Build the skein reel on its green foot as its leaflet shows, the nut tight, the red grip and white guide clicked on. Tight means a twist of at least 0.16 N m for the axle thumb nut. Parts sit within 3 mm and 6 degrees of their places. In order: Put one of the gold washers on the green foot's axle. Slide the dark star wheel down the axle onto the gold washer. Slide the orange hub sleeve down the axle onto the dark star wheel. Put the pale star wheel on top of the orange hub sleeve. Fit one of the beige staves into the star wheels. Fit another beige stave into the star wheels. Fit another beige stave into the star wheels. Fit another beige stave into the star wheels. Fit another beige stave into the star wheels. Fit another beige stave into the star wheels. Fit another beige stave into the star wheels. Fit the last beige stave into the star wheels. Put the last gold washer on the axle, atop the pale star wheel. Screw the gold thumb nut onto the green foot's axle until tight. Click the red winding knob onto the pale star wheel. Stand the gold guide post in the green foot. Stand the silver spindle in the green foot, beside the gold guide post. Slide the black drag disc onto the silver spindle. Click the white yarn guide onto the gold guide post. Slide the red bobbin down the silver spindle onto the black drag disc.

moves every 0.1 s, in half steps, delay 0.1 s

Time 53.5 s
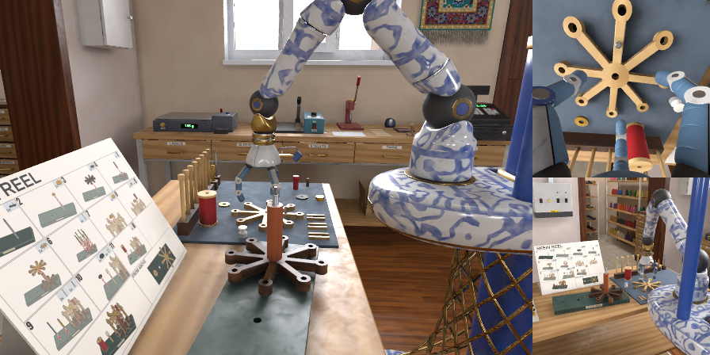C516 R501583486500600501450500413099t500442647i550529647m450529647e549459463

R510528499
R507534500
R502536501
R500536500
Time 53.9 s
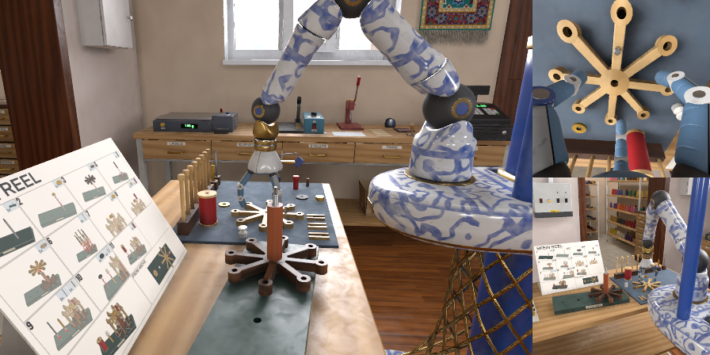C516 R502587486500600501450501413099t500442647i550529647m450529647e547461464

R500532500
R500518500
hold
R500500500
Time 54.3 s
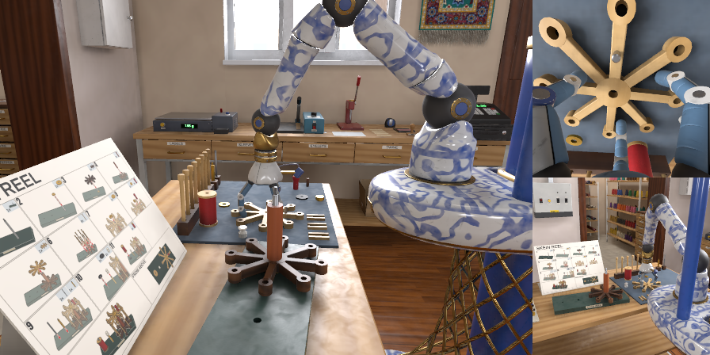C516 R502595486500600501450501413099t500442647i550529647m450529647e543465465

hold
Rt500511500i491494500m509495500
Ri486491501m515492501
Ri486492501m514492501
Rt500505499i487493500m513492500
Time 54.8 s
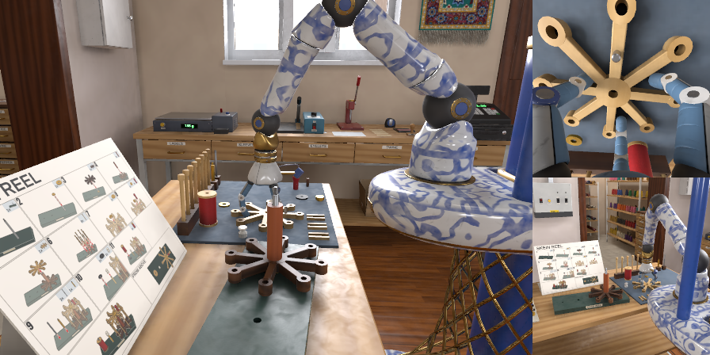C516 R502595486500600501450500413083t500450647i543525647m457525647e543465465

Rt500506499i487493499m513492499
Rt500507499i488493499m513492499
Rt500506499i490494499m513492498
Ri489492498m512491497
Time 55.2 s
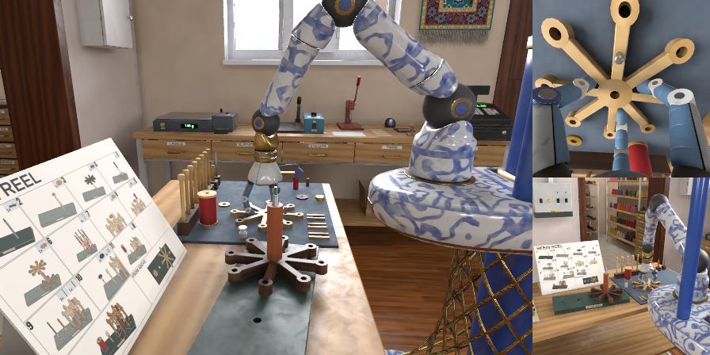C516 R502595486500600501450500413054t500455646i526516647m475516647e543465465

Rt500503500i489492498m513490496
Rt500501501i488491497m513490495
Rt500500501i487493496m513491494
Ri487495494m512494494
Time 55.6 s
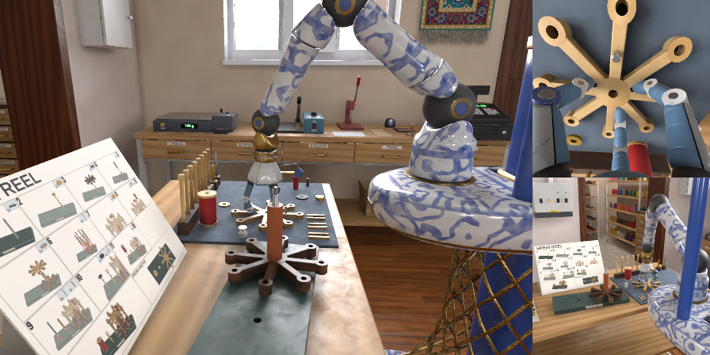C516 R502595486500600501450500413050t500452647i524511648m477511647e543465465

hold
R500498500
R500488500
R500476500
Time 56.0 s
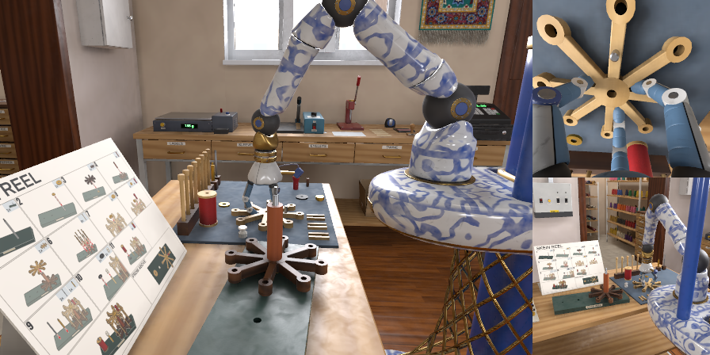C516 R502595486500600501450501413050t500451647i523510647m476509646e543465465

R500460500
R500442500
R500424500
R502412501e547458485
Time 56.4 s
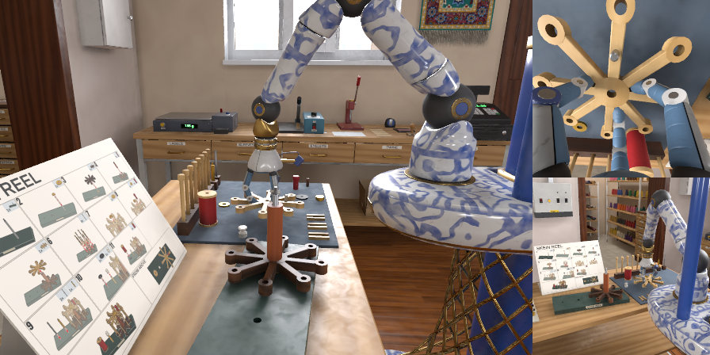C516 R502587486500600501450500413050t500451647i523510646m476509646e548460464

R502402501
R501396498
R500392493500496500500
R501394484500492500500
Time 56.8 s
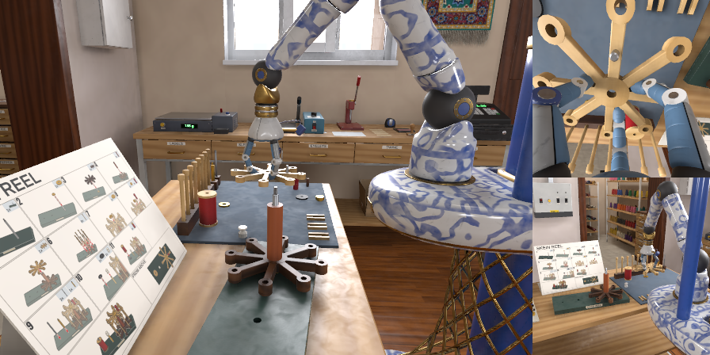C516 R502563486499600500450500413050t500451647i523510646m476509646e560451462

R501402468501484498500
R502416452499474497500
R501442437499466497500
R503468431500464500500
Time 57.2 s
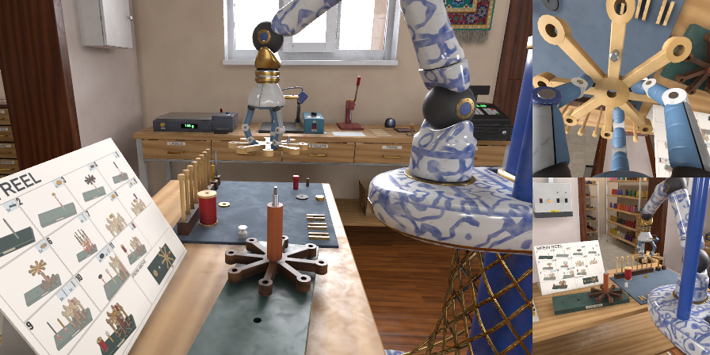C516 R503543478499600500464500407050t500451647i523510646m476509646e572444461

R502488428500464500500
R504496429500464500500
R503500431501464498500
R503500431500464500500
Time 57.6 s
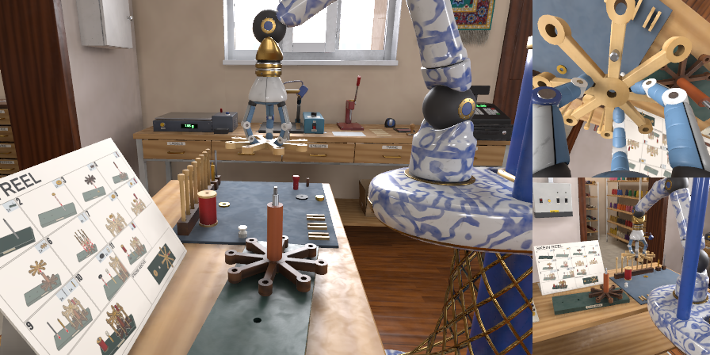C516 R503541463499600501490501400050t500451647i523510646m476509646e576442459

R503500431498464499500
R503498431498464499500
R504498429500464500500e500502477
R504500429500464500500
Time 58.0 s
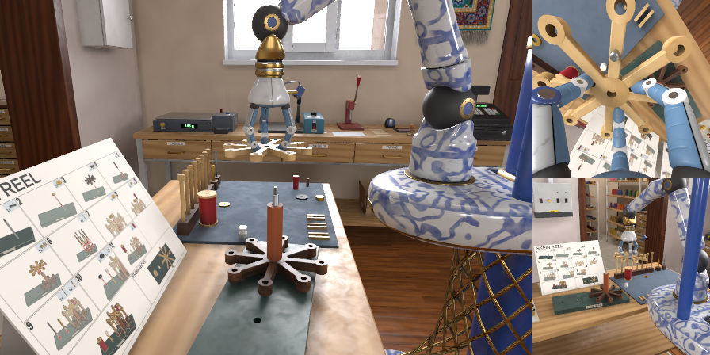C516 R504541448499600501518501402050t500451647i523510646m476509646e576442456

R504500429500464500500
R503500434499464502500
R505502432499464502500
R503502431500464500500
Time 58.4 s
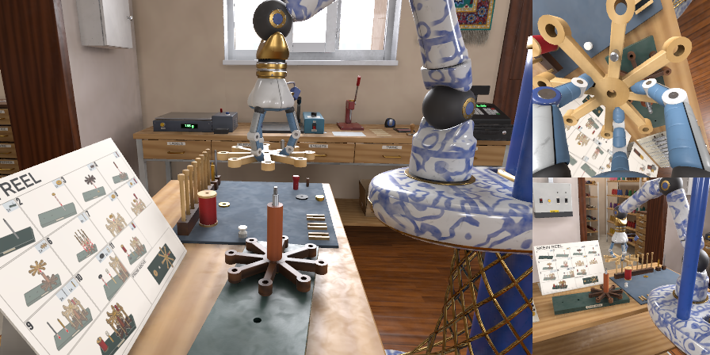C516 R504541433499600501544501410050t500451647i523510646m476509646e576443451

R503504431498464499500
R503504431498464499500
R503506434500466500500
R504508437499466502500
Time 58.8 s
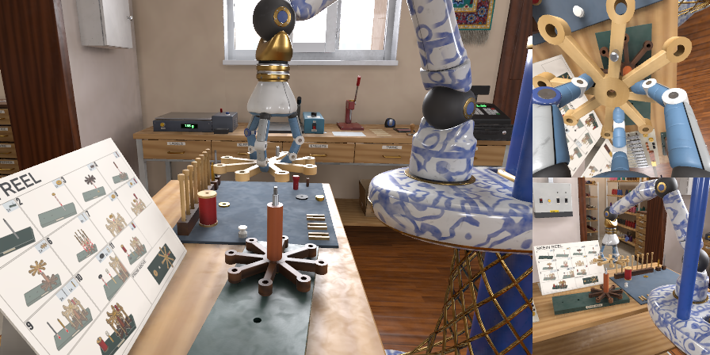C516 R505542418499600500567501425050t500451647i523510646m476509646e573445447

R503508446499470502500
R502508454499476502500
R502510466500482500500
R500510477500488500500
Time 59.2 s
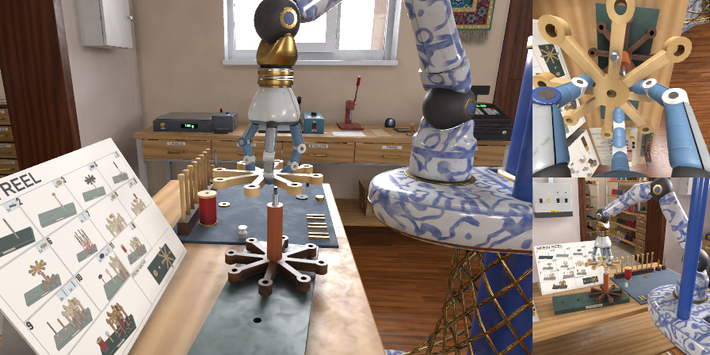C516 R505544407499600500580501439050t500451647i523510646m476509646e571448443

R500504488
R500500496
hold
hold
R501500503
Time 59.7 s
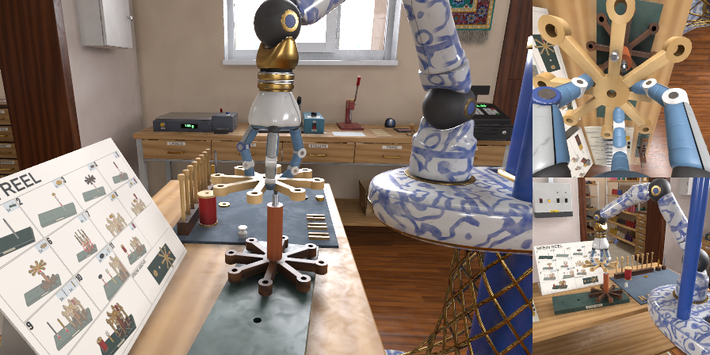C516 R505546404499600500583501444050t500451647i523510646m476509646e569449441

R504500505
R506500506
R506500509
R506502509502500501500
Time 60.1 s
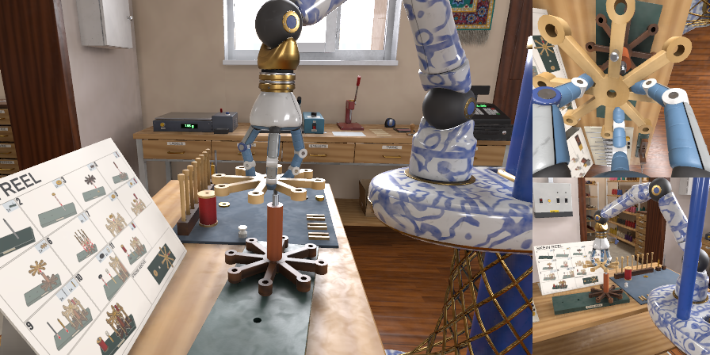C516 R506546405499600500583501444050t500451647i523510646m476509646e570448442

R506502509
R507502507
R508502510
R508500510499502502500
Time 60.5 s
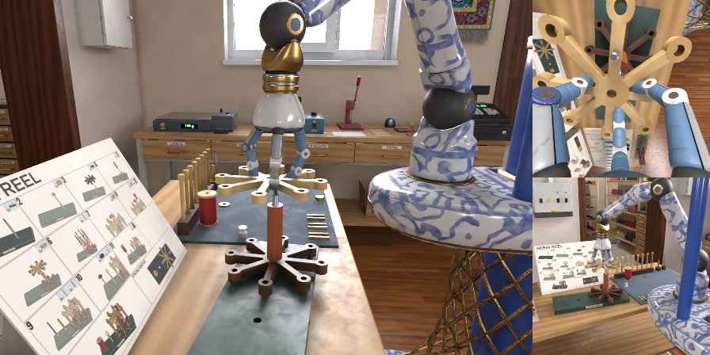C516 R507546406498600501583502444050t500451647i523510646m476509646e571447443

R507500507
R507502507502500501500
R505502508
R506502509
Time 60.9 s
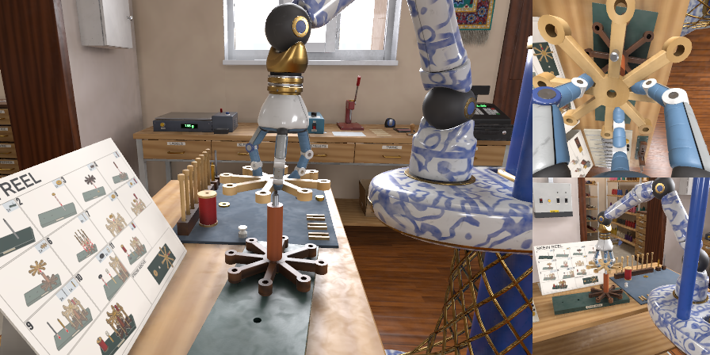C516 R509547408497600501582503443050t500451647i523510646m476509646e573446444

R506506506500502500500
R505508503
R502508501
R500508500
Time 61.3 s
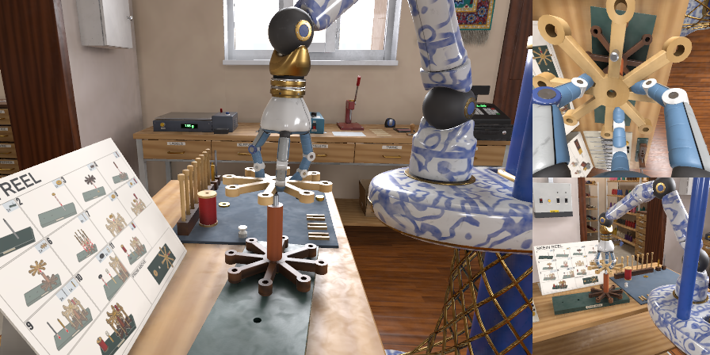C516 R510548409497600501582503443050t500451647i523510646m476509646e573446444

R500510500
R500510500
R500510500
R502510501
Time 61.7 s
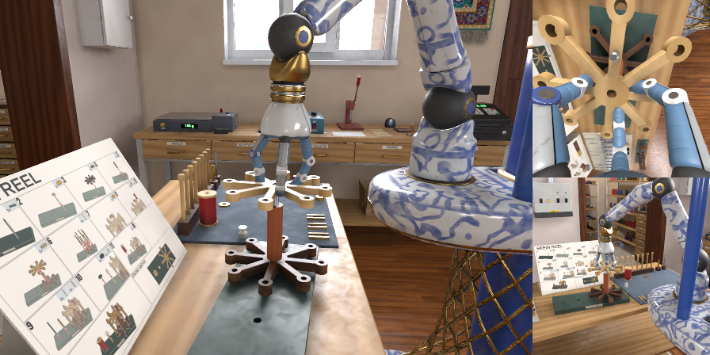C516 R510551409497600501582503443050t500451647i523510646m476509646e572446444

R502510501
R500510500
R500510500
R500510500
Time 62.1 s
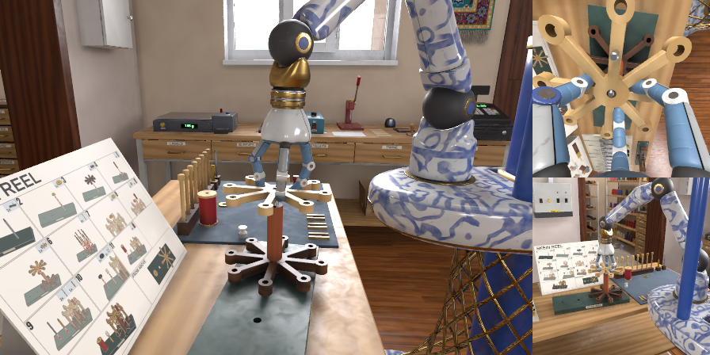C516 R510553409497600501582503443050t500451647i523510646m476509646e571447443

R500508500e501504491
R500508500
R500510500
R499510502
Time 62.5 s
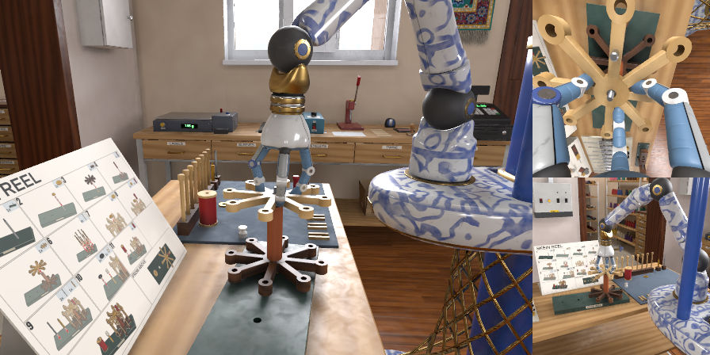C516 R510555409497600501582503443050t500451647i523510646m476509646e571448442

R500510500
R502508501
R502506501
R500498500
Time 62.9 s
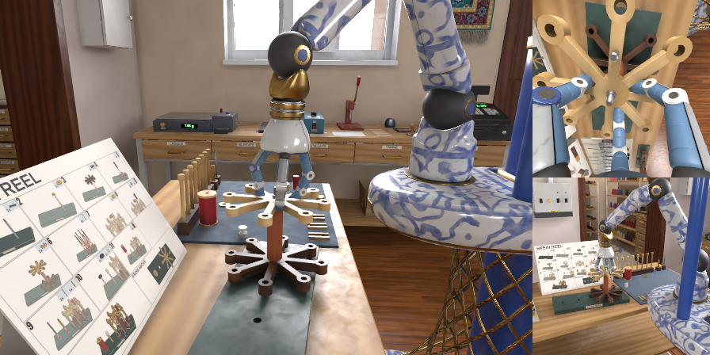C516 R510557409497600501582503443050t500451647i523510646m476509646e570448441

hold
hold
hold
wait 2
Rt500485499i510506500m490506500
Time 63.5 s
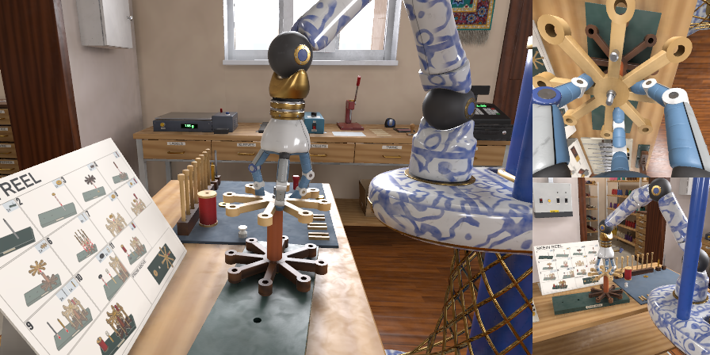C516 R510557409497600501582503443050t500451647i523510646m476509646e570448441

Rt500475497i508505499m491505499
Rt500474496i508505498m491505499
Rt500493499i510505499m489506500
Rt500508502i507504501m494504501
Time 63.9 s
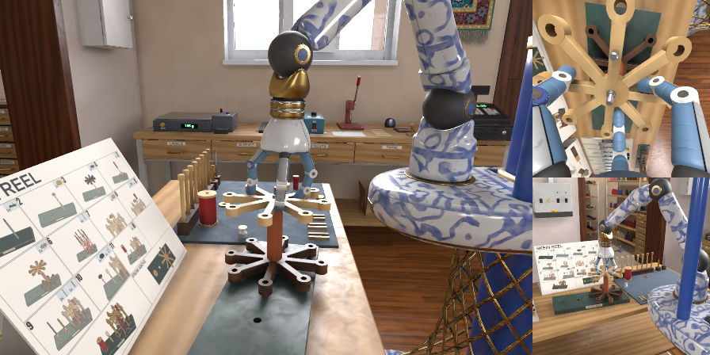C516 R510557409497600501582503443079t500426644i531514645m468514645e570448441

Rt500514502i503503502m499503501
Rt500511501i499502502m502502501
Rt500506500
Rt500503500i499501500m502501500
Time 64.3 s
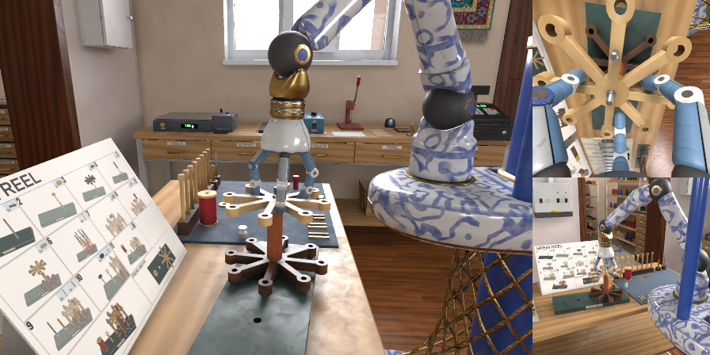C516 R510557409497600501582503443078t500439647i536518646m464518646e570448441

Ri499501500m501501500
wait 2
R497478505500502500500t500508500i495497500m505498500
R491452511500508500500t500513500i490494500m510495500
R477428521500516500500t500513500i489494500m510494500
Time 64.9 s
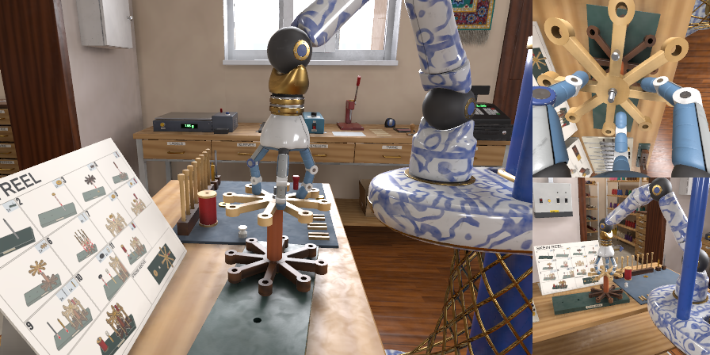C516 R510555410497600501582503442073t500444647i533519647m467519646e571448442

R464418532500524500500t500512500i495497500m504498500
R453426541500532500500t500512500i496498500m504498500
R450444547501536498500t500512500
R448466545499536497500t500512500
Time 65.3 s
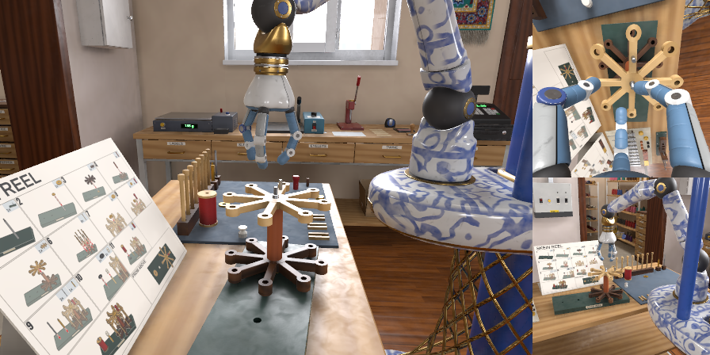C516 R501538417497600501568503427046t500463647i524514647m476514647e573446446

R448480545498538499500t500503499i495497498m504497498
R447490547500538500500t500510497i486492494m515491494
R447496547500536500500t500504500i501500500m500500501
R447502547500536500500t500506498i495497498m505497498
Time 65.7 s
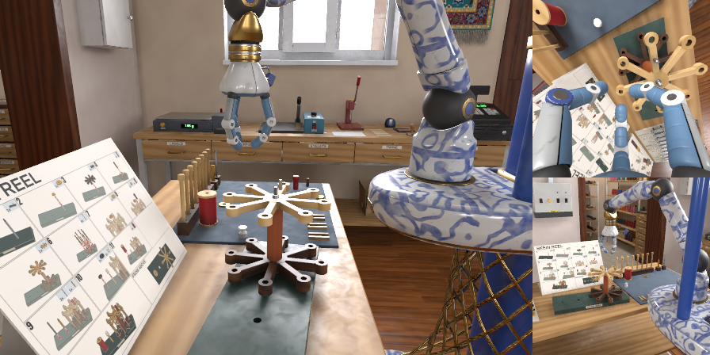C516 R490534427499600501545502411025t500474645i515509644m485509644e567448447

R449506548500538500500t500499502i508504503m493504503
R448512545500536500500t500499501
R448516545499536502500
R448520545499536502500e461532499
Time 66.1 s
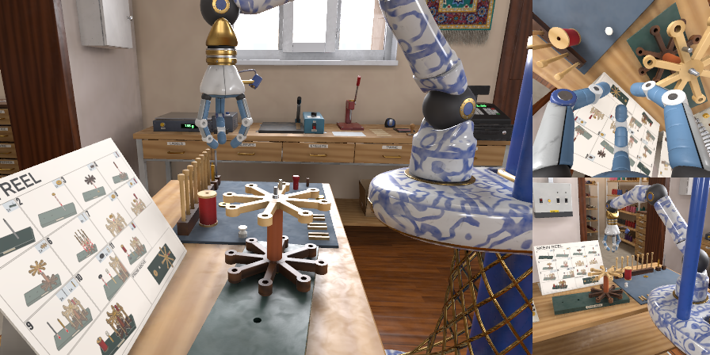C516 R479536438500600502519502402033t500474646i521512646m479512646e558454448

R449522548499538502500i501501500
R448526545500538500500
R447530547500536500500
R450534547499536502500
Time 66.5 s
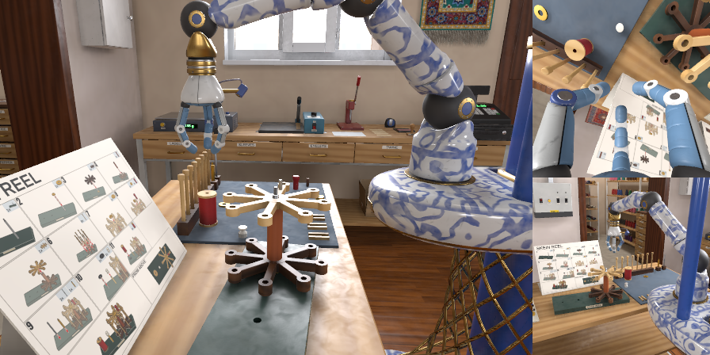C516 R469540446501600501494501400035t500474646i523513646m478513647e548462449

R450536547499536502500
R450536547499536502500
R451536545499534502500
R460532534499528502500
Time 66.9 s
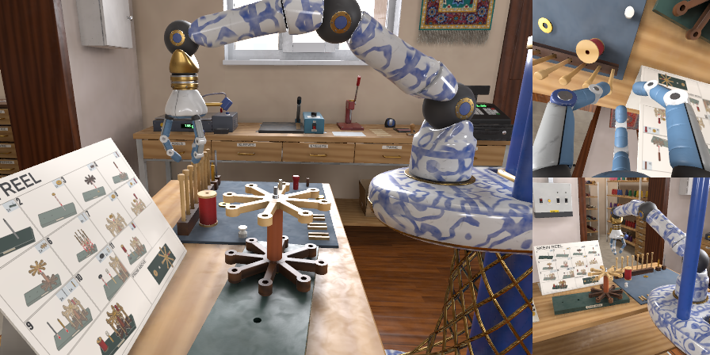C516 R457549458501600500464501407035t500474646i523513646m478513647e538474454

R474526524501520503500
R485514512501510503500
hold
hold
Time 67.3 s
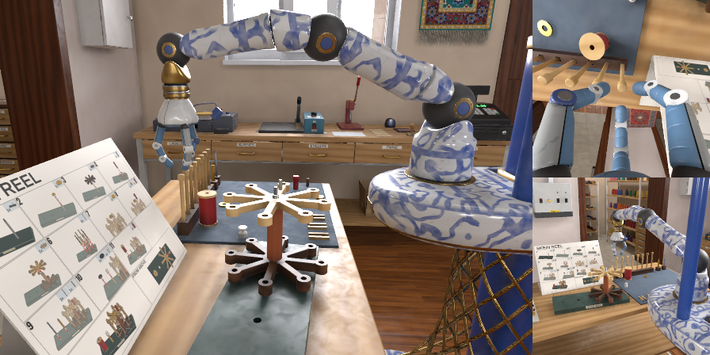C516 R452553462500600501452501412035t500474646i523513646m478513647e532483457

hold
hold
R500514500t500502500i498499500m503499500
R501530498t500504500i496498500m505497500
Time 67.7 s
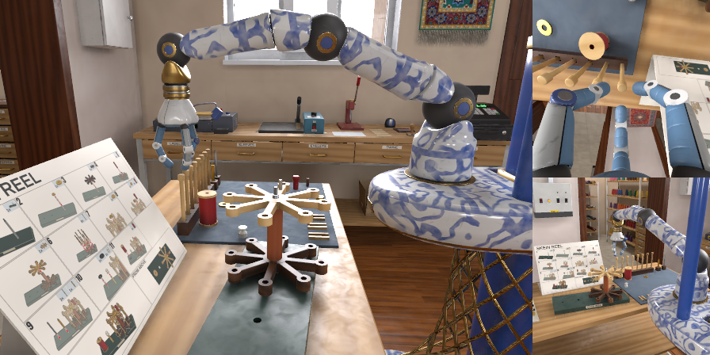C516 R451553462500600500452500412035t500474646i523513646m478513647e532483457

R501536498t500504500
R501532498t500504500i496498500m505497500
R500520500t500504500i496498500m505497500
Rt500504500i496498500m505497500
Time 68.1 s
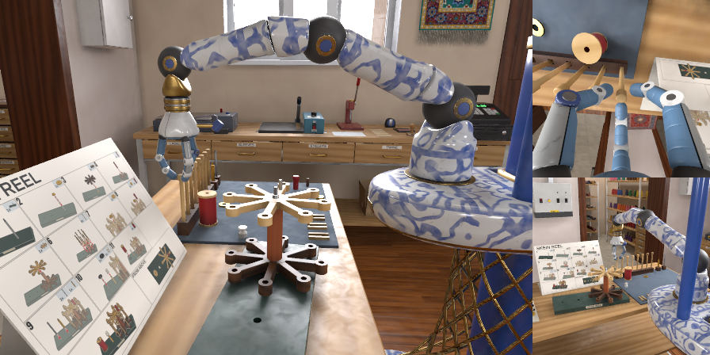C516 R452561462500600500453500412024t500479646i518511646m484509647e532485457

R500500500t500504500i496498500m505497500
Rt500504500i496497500m505497500
Rt500504500i496497500m505497499
Rt500504500i496497500m505497499
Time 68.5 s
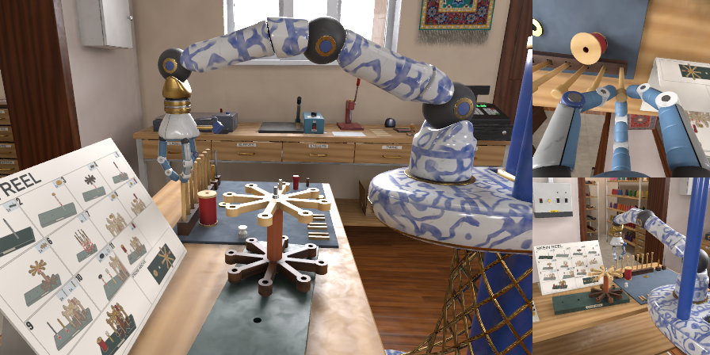C516 R452561462500600500453500412014t500484646i514508647m489506647e532485457

Rt500502499i497498498m504498498
Rt500505497i492496495m508495495
Rt500509495i488493492m512493492
Ri488493493
R500496500
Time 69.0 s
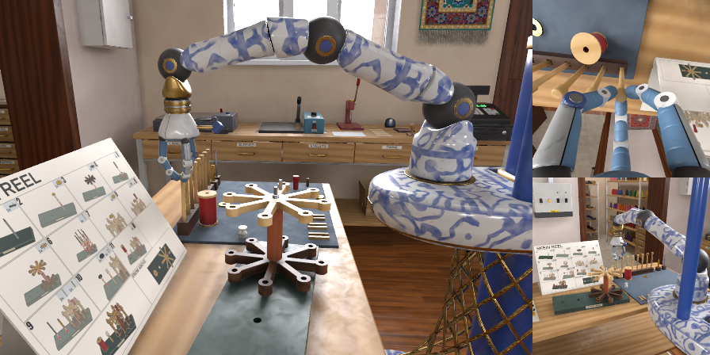C516 R452561462500600500453500412010t500485646i513507646m491505646e532485457

R500476500
R500454500
R504430498
R506414490
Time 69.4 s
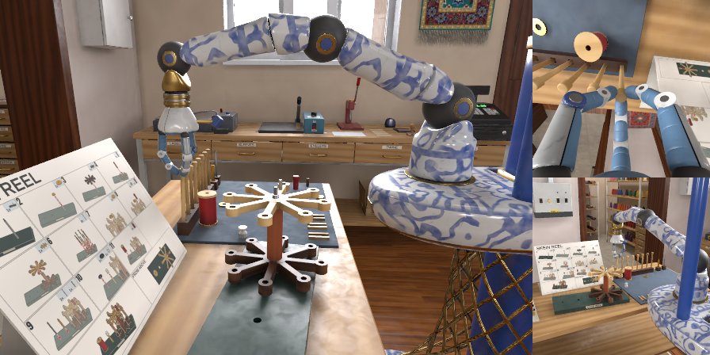C516 R451558462500600500453500412010t500485646i513507646m491505646e532484457

R519412469
R532420449
R536426438
R538428434498502499500
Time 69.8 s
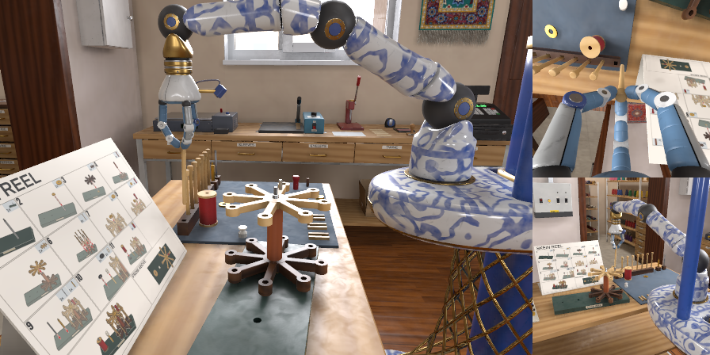C516 R454540457499600500453500412010t500485646i513507646m491505646e537476455

R538432434
R540432433e530474467
R541438431
R543446428
